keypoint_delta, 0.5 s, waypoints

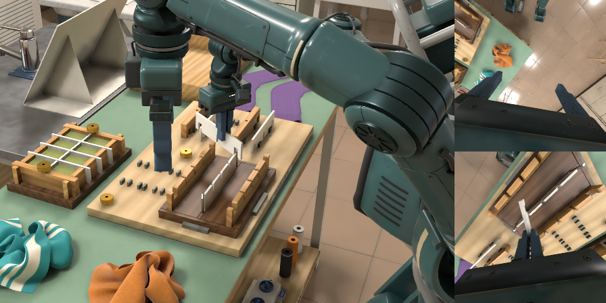R 13 716 1252, 0 100 0, -80 0 -61, 4. L -70 420 724, 0 100 0, 5 0 -100, 110. Base. Camera 867, 1 52 85, 100 -3 0

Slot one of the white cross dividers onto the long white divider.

R494509392489500501513500494 L500500500 B500500500
